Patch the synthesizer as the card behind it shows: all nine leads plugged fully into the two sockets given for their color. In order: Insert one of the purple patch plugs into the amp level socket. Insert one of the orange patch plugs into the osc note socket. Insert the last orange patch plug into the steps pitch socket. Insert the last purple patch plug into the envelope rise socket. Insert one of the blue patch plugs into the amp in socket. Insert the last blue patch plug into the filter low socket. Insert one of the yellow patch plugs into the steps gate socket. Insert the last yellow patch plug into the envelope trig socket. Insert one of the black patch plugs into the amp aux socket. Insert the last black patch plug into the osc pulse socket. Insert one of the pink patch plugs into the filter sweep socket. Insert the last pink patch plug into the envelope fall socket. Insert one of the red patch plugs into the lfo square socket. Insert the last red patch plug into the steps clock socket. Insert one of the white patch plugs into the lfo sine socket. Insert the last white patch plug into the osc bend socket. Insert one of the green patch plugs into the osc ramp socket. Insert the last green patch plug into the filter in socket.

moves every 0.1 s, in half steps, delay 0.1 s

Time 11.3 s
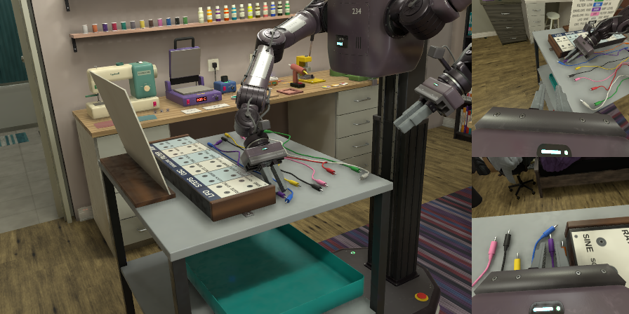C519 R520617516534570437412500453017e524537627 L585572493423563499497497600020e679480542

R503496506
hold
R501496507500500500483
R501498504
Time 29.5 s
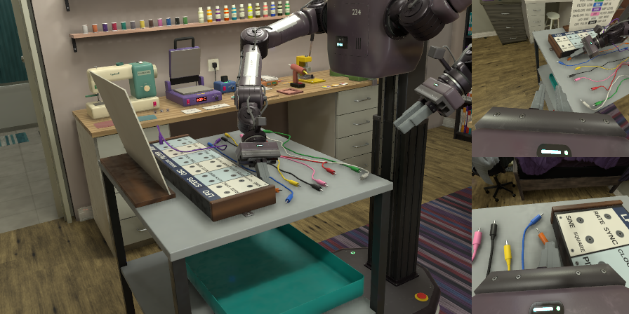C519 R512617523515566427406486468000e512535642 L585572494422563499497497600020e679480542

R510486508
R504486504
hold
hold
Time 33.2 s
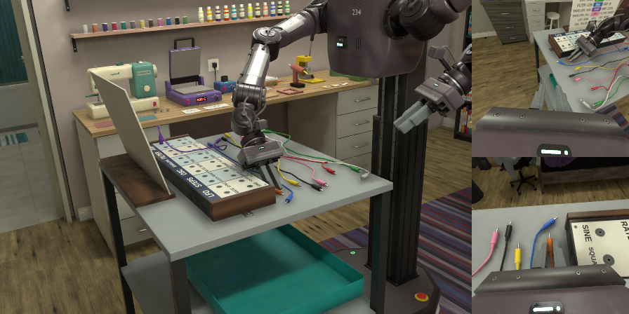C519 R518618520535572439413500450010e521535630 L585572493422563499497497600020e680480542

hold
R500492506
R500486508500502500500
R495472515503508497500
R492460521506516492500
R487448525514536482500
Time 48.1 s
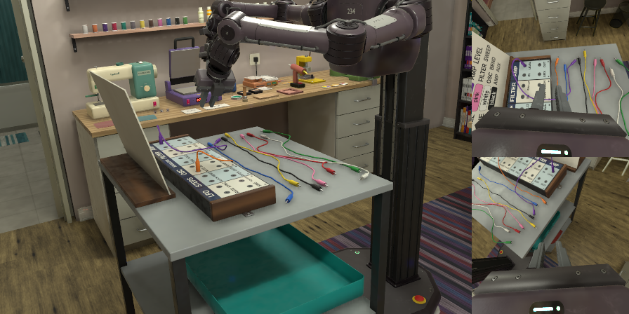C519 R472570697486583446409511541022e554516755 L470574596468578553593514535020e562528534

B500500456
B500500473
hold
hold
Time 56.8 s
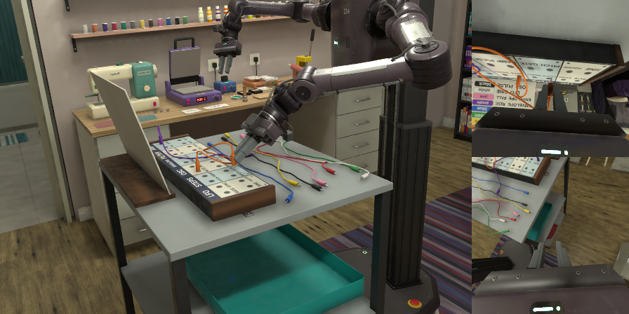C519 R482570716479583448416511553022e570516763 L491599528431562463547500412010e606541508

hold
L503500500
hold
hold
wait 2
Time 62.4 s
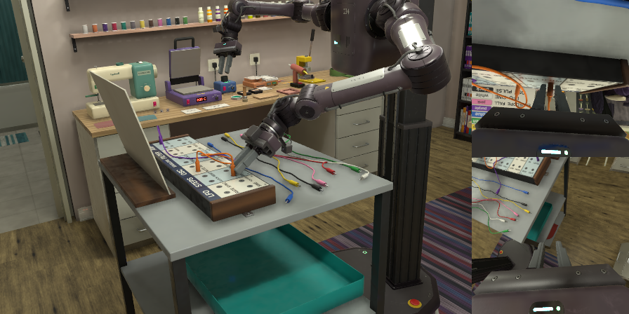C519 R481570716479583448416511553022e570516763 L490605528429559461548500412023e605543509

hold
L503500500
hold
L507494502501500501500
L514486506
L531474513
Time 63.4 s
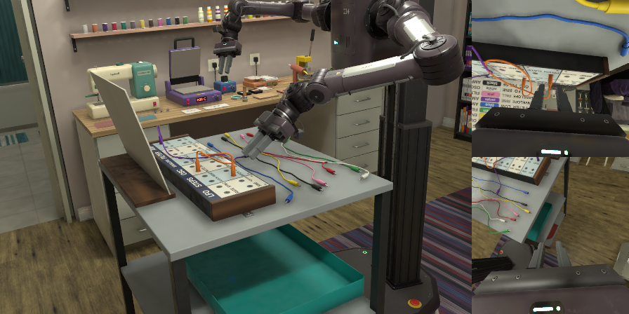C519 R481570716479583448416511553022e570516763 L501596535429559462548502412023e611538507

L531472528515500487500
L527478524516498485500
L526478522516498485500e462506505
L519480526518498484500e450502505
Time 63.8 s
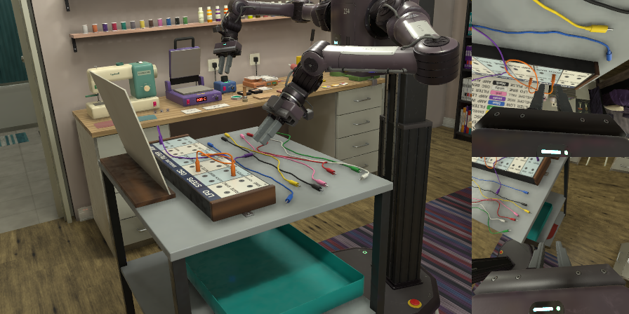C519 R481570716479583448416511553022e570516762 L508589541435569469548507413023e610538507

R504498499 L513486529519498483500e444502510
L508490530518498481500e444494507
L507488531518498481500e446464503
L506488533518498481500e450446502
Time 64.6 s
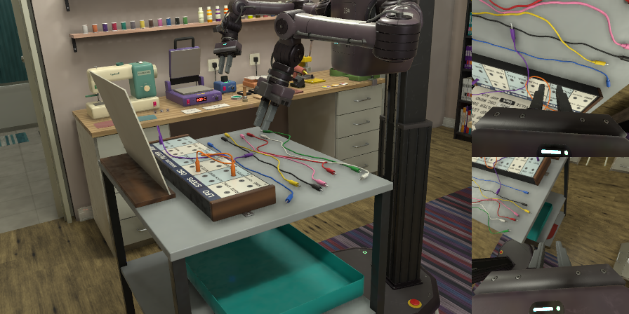C519 R482570716479583448416511553022e570515763 L510585558464593494556517419023e587524509

L469506582542494448500e401468552
Re494506500 L466512585541492444500e396474570
L471520584540492442500e395480587
L477530570534492448500e406492593
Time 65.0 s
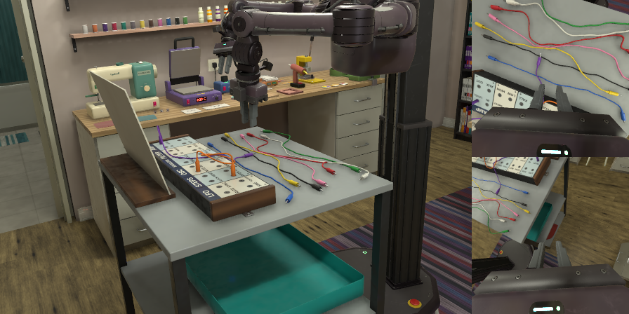C519 R481571716479583448416511553022e570516763 L502587577503597523568515428023e566517521

L482540554529494455500e417496602
L487542542524494462500e425500611
Re493502498 L492538527517496471500e441508608
L498540515512498478500e453518605
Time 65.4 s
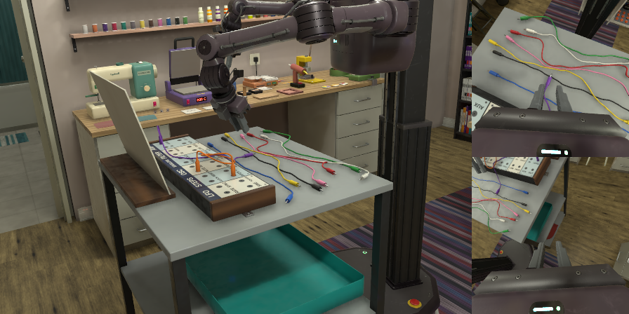C519 R481570716479583448416511553022e571514763 L497596588533584542574505433023e547515543

L498538510509498483500e465530605
L497530508506498489500e476520578
L501532504e491520541
L506524500501500499500e497514514
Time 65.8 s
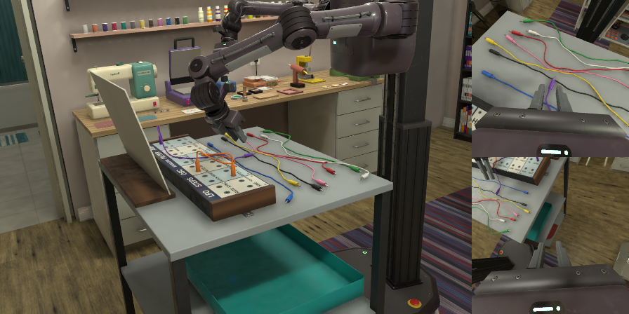C519 R481571716479583448416511553022e571516763 L496604591542577547575500434023e540519562

L506514497e498508504
L506506497500498500500e501504501
hold
hold
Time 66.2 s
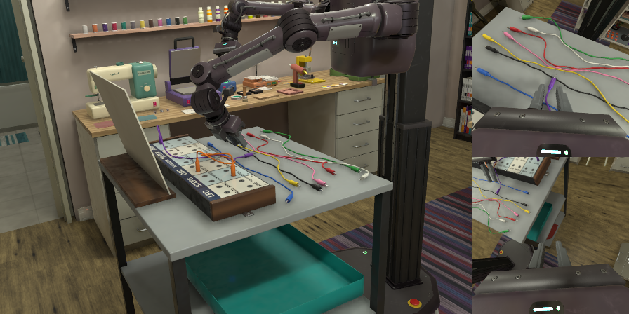C519 R481570716479583448416511553022e571516763 L496607590542577548575500434023e540521563

hold
hold
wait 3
L507498499
L509498498
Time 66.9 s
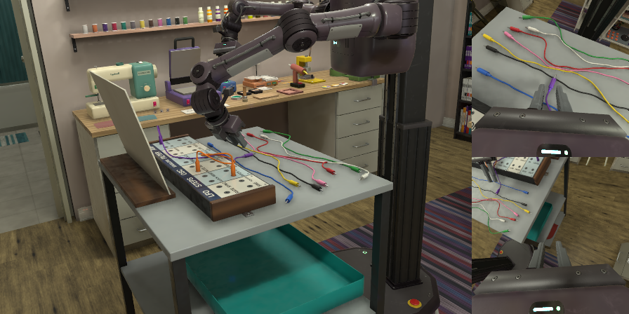C519 R481570716479583448416511553022e571516763 L496607590542577548575500434023e540521563

hold
hold
hold
L510506505
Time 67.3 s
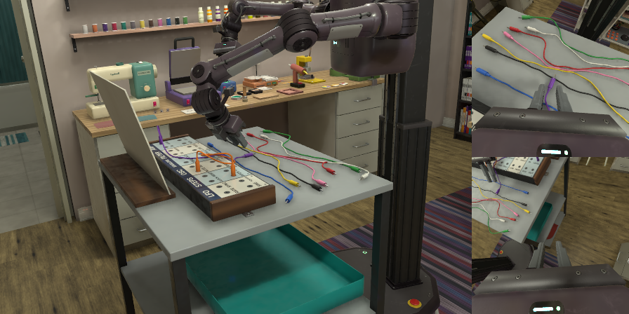C519 R481570716479583448416511553022e571516763 L496607590542577548575500434023e540521562

L515514511
L521524514500502500500
L522532515
L519534512
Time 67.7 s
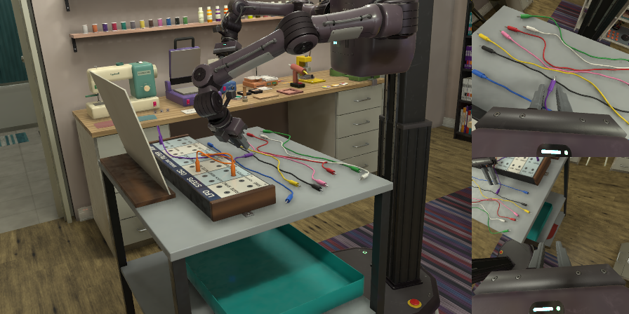C519 R481570716479583448416511553022e571516763 L499611593542577548575500434023e540524560

L517530509503502500500
L511520506
L507510502
hold
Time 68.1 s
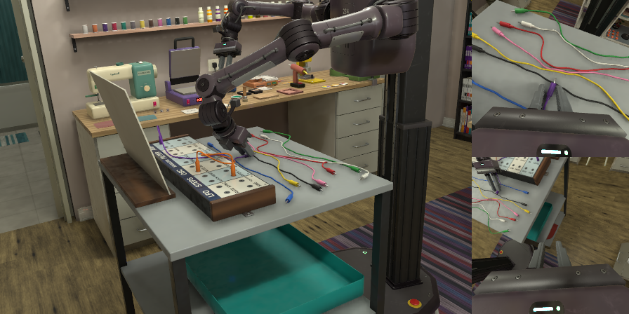C519 R481570716479583448416511553022e571516763 L501617595543576548574500433023e541528561

hold
hold
L507498499500500500477
hold
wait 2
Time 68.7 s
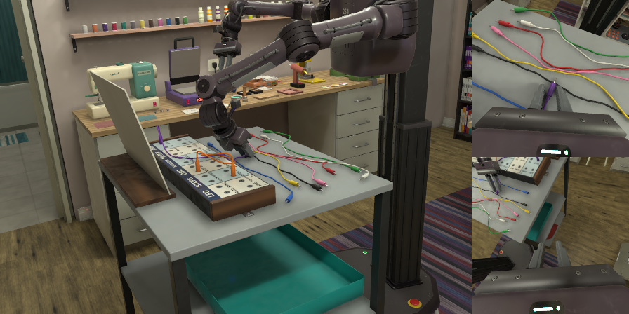C519 R481570716479583448416511553022e571516763 L501618595543576548574500433017e541528561

L504500499
hold
hold
hold
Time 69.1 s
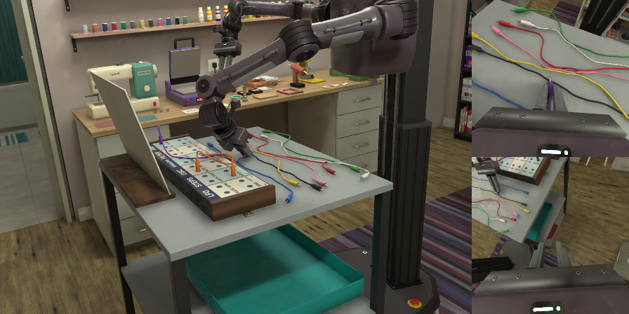C519 R481570716479583448416511553022e571516763 L501618595543576548574500433010e541528561

L503494497
L500486494499500501500
L496472490497500506500
L494458484494500511500
L491448478489502524500e522454429
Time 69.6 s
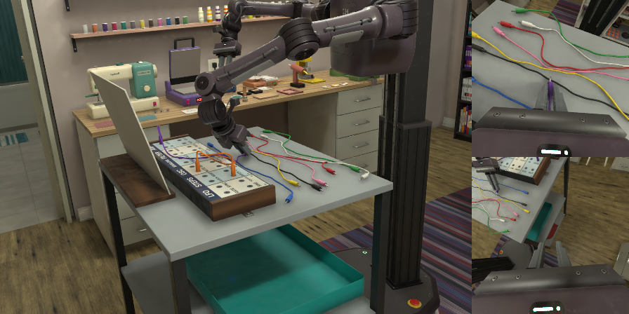C519 R481571716479583448416511553022e571516763 L500615594542578547574501433010e541526559

L486440475481506536500e537446410
Re490506498 L479436474474506548500e547444414
L478436476471508554500e546458429
L474436475468510557500e539484445
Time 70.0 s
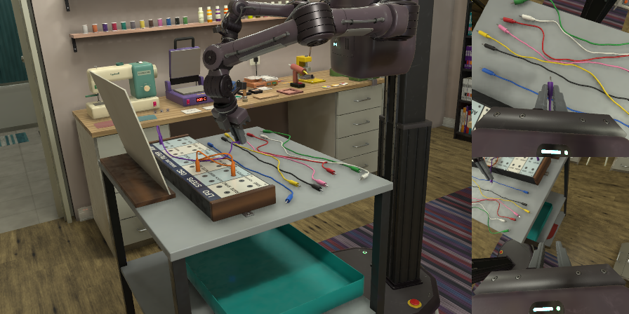C519 R481570716479583448416511553022e571516763 L495600588516594531569512429010e552512536

L473444470463508555500e530518459
L465444464461508555500e520524474
L462450461458510552500e509524486
Re493504498 L457458458457508550500e504510496
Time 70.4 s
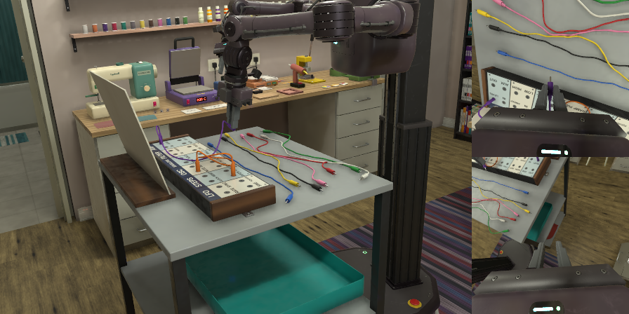C519 R481570716479583448416511553022e571516763 L489589582481598507559517421010e557515529

L451468455457506550500
L448484455455506546500
L448500458455506543500
L458526463464504535500
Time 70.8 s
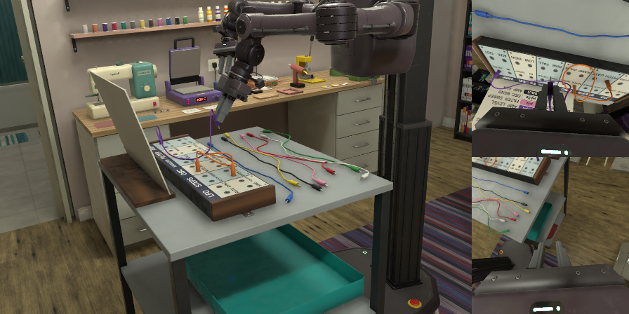C519 R481570716479583448416511553022e571516763 L478582573447582478549509414010e558515529

L469546472476502524500
L484556482487500512500e496544504
L495554491494500505500e503552500
L502546496e507544499
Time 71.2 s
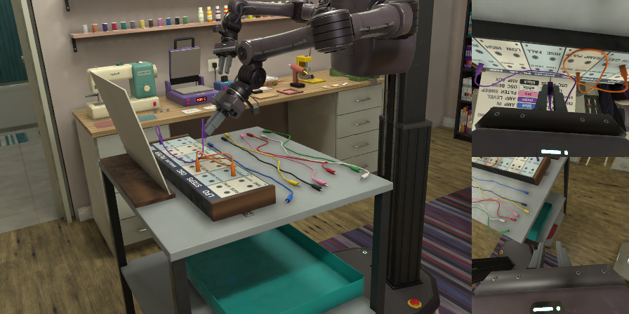C519 R481570716479583448416511553022e571516763 L470591567433565465547500412010e556522530

L503534497e509538498
L503520500e506526500
L504512499e503514500
Le501508501
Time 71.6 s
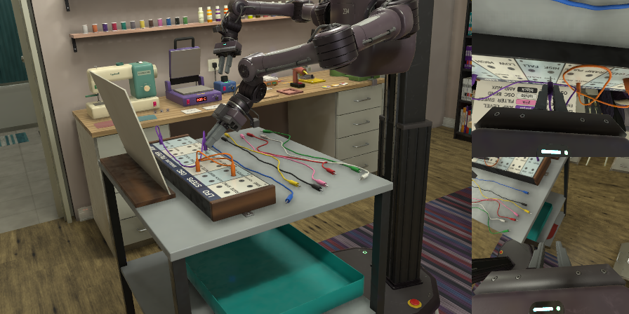C519 R481570716479583448416511553022e571516763 L470599567432564464547500412010e558530529

hold
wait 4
L501498499
hold
hold
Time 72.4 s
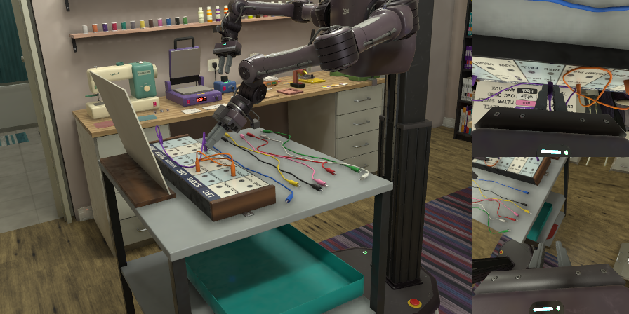C519 R481570716479583448416511553022e571516763 L470599567432564464547500412010e559531529

L501500499
L501502499
L503506500
L503508500
L501510499
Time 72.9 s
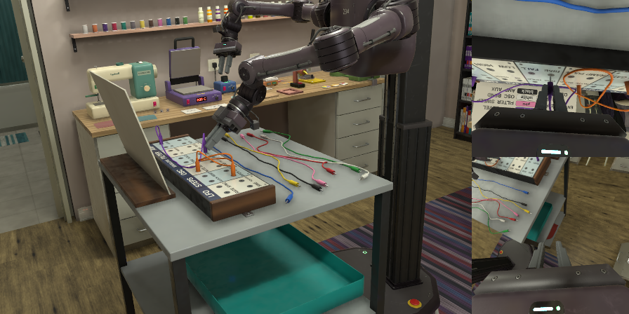C519 R481570716479583448416511553022e571516763 L470601567432564464547500412010e558531529

L501510499
L503510500
L503516500
L503516500
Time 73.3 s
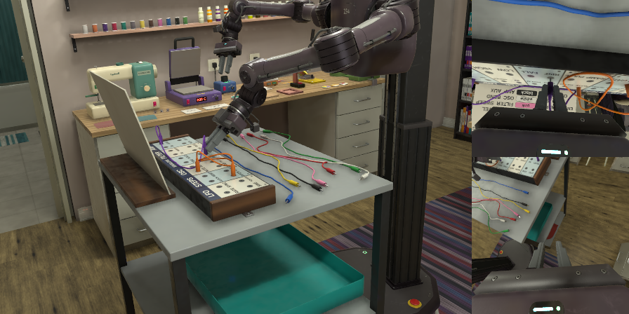C519 R482570716479583448416511553022e570516762 L470602567432564464547500412010e558532530

L503518500
L503520500
L503522500
L504526502
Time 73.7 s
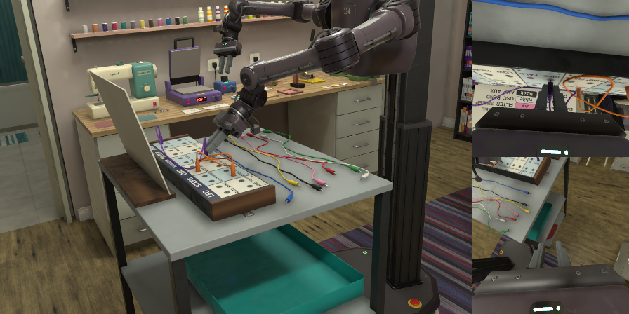C519 R482570716479583448416511553022e570516762 L470603567431563463547500412010e558532530

L504530502
L506534500
L506538500
L507542502
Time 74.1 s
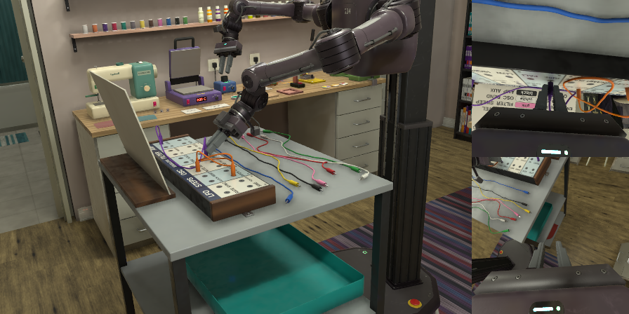C519 R482570716479583448416511553022e570516762 L470604567430561463548500412010e558533530

L507542502
L507544502
L508548503
L497502497500500500500
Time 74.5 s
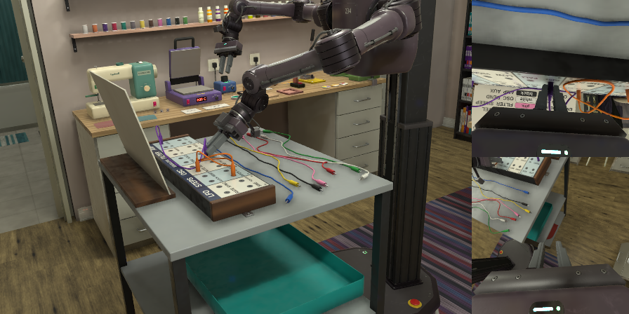C519 R482570716479583448416511553022e570516762 L470605567430560462548501412010e558533530

hold
R500498497
L499502499
hold
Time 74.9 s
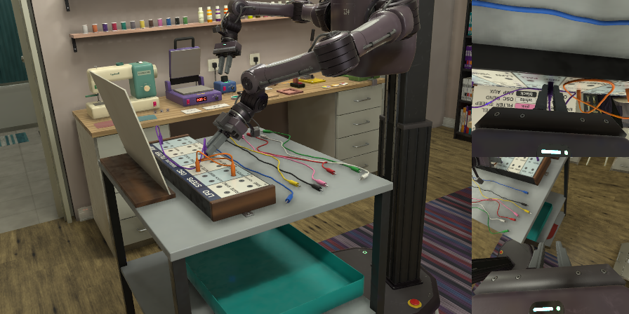C519 R481571716479583448416511553022e570516762 L470605567430561462548500412010e558534530

hold
L499500499
hold
hold
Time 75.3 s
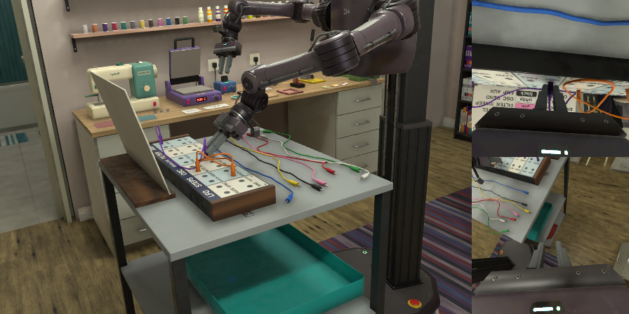C519 R481570716479583448416511553022e570516762 L470605567430561462548500412010e559534530

L501498499500500500500
hold
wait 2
R503498497500500500497 L501498499501500501512
hold
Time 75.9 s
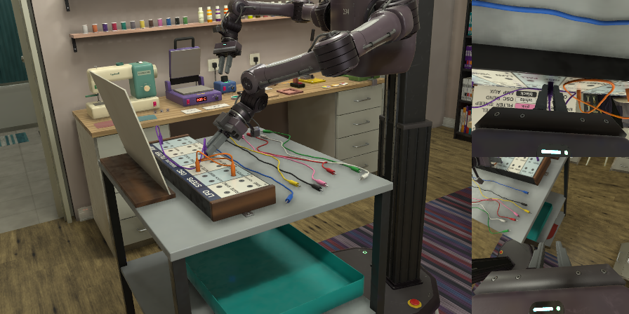C519 R481570716479583448416511553022e571516763 L470605567430561462548500412010e559534530

hold
hold
hold
L504500499
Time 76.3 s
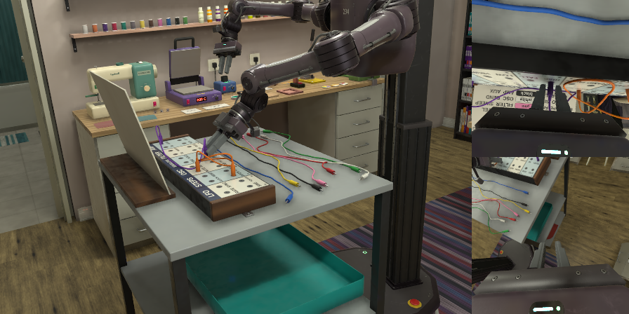C519 R481570716479583448416512553019e570516762 L470604567430561462548500412022e559534530

hold
R505500490
R505500476500502503500
R505502444498504504500 L504496499
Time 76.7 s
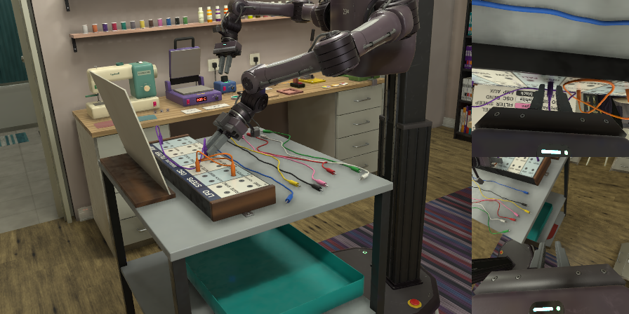C519 R481571715479583448416512553019e571516763 L470605567430561462548500412022e559534530

R508502411498506504500 L507492502e503510497
R510504383498506507500 L521482508
R512506365497506508500 L535472514
R514506358495508507500 L544462522
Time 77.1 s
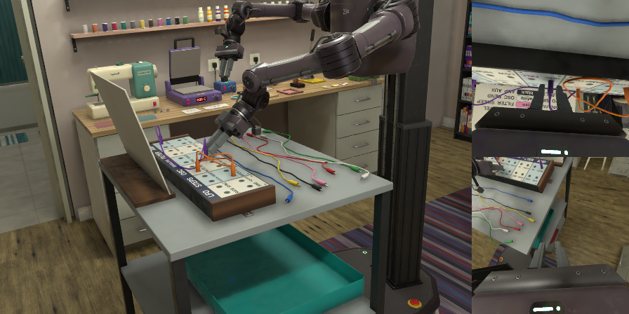C519 R482572697474582448418509556019e570516762 L472603568430561462548500412022e560536529

R512506356497508508500 L551458526499502499500e501528510
R512506373497508508500 L548460524492510494500e495516513
R509504394497506506500 L540464520486518488500e478470509
R509504406497504506500 L537466517482524486500e464404508
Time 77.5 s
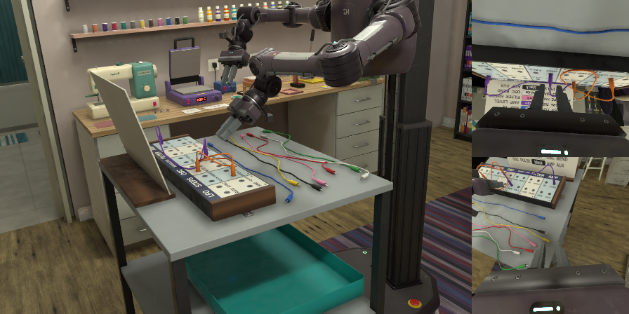C519 R485574667466579448421506561019e558521759 L482594574430561464544498410022e561540530

R509506391497506506500 L546462506470538479500e478370493
R512506370495508507500 L558458493456558467500e516394470
R514506358497508508500e395540409 L562460479451572464500e556434443
R514506358497508508500 L560466465449578465500e583462427
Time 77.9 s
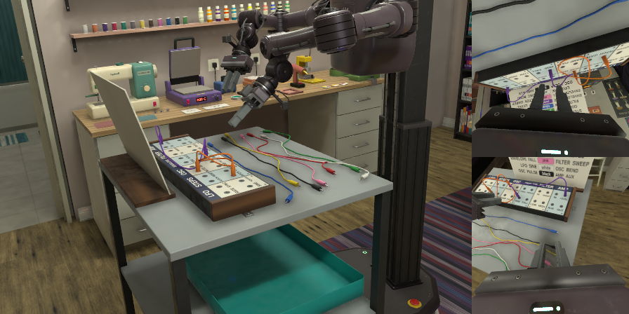C519 R487576639460575448424505565019e535530742 L493585575431567473505466406022e563516523

R512502365497506508500 L550472454450576469500e597472431
R511506379498506507500 L540480452456574475500e606486436
R511506387497506506500 L535484452459572478500e613496446
R511506390495506507500 L531486450458572484500
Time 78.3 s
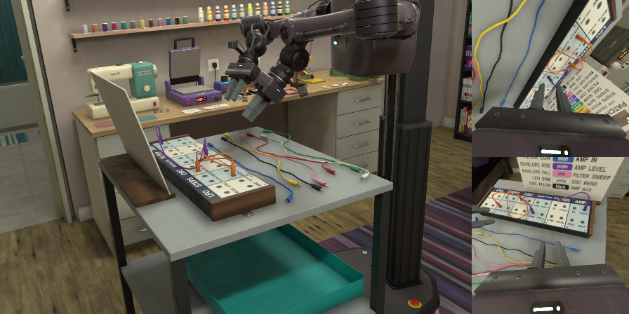C519 R489577613454572449427502568019e522534723 L502580566434574484453444432022e580512512

R509504391495506507500 L529488449460574485500
R509504397497506506500 L529490446458574487500
R509504406497504506500 L528490445459576491500
R508502417 L528490445461580492500
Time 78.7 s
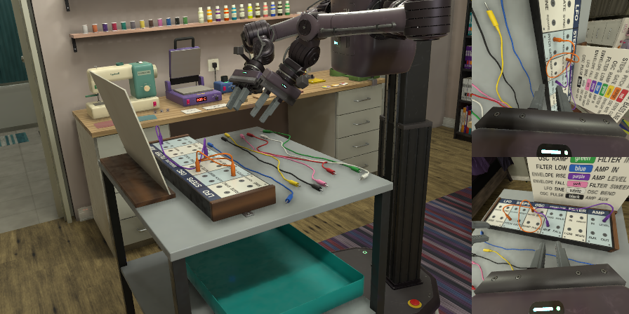C519 R491578588449569449430500571019e515537699 L509578555438578497423438486022e605514505

R507502434499502501500 L531488445461584495500
R505502449499502501500 L531488442459586499500
R504500469 L533488441459590502500
R504498483 L531488439460592504500
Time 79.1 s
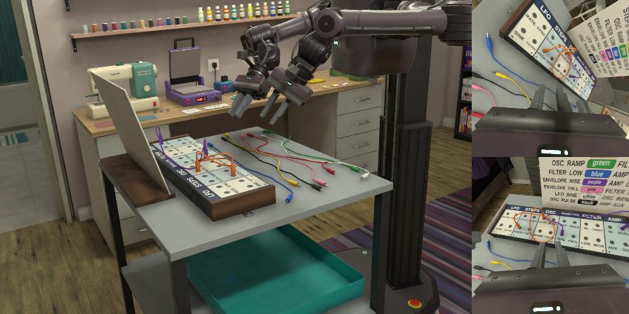C519 R492579572446568450431500573019e515538683 L515576541443582510433447552022e623518505

L531488439463592510500
L533488438464594514500
L534488439467594517500
L534488439469590517500
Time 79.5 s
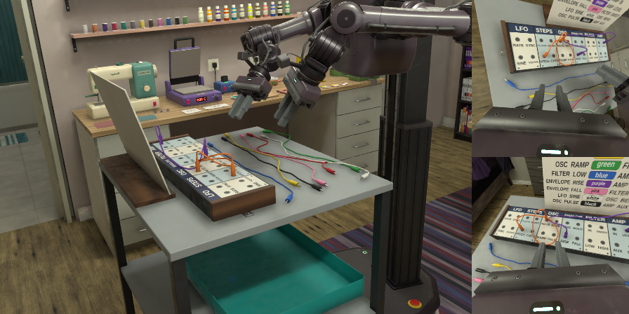C519 R492579570446567449431500573019e515538681 L522573527450583525490466594022e631519507

L531488442475574517500
L526490449482556516500
L522492461490534509500
L517492471494514503500
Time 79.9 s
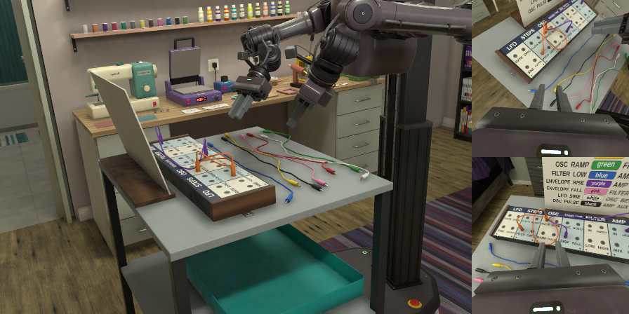C519 R492579570446567449431500573019e515538681 L529571512457583536548487587022e631519507

L511494482497504500500
L506496492
L504498499
hold
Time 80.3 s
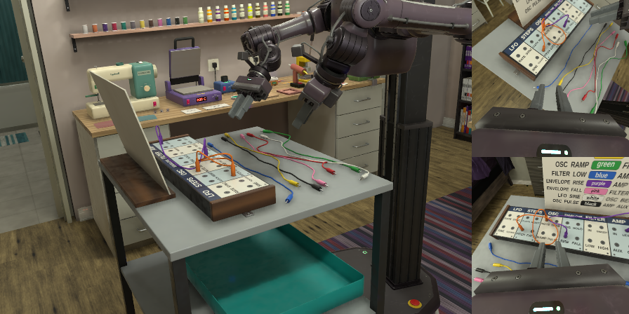C519 R492579570446567449431500573019e515538681 L531570509458583537552488585022e631519507

hold
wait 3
R501498507 L501498507
hold
hold
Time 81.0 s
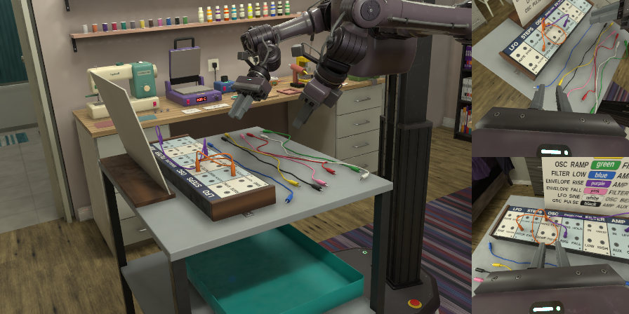C519 R492579570446567449431500573019e515538681 L531570509458583537551488585022e631519507

hold
hold
B500500504
B500500515
B500500530
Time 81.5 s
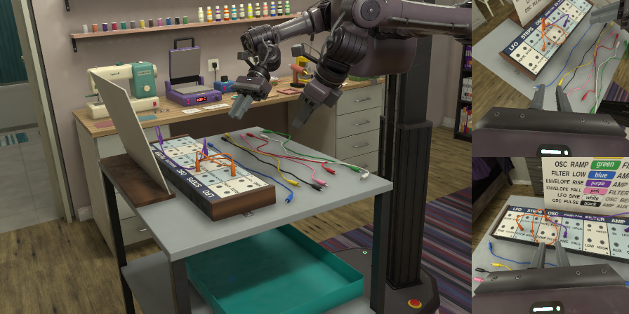C519 R493579569447567449431500572019e514538679 L532570508458583536551488585022e634519507

R504498502 B500500545
B500500557
B500500564
B500500567
